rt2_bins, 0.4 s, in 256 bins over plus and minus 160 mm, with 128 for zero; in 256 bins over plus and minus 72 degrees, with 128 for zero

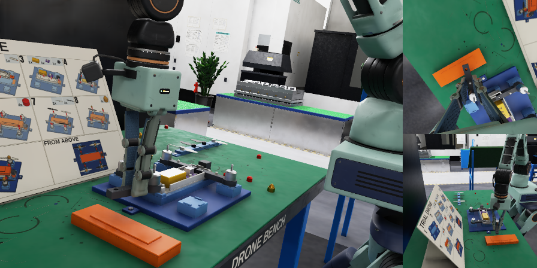R 344 410 78, 0 0 -100, 96 -27 0, 15. Base. Camera -10 855 287, 47 -86 -21, -85 -50 13

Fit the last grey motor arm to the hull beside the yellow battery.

0 122 94 133 128 128 71 238 128 128 128
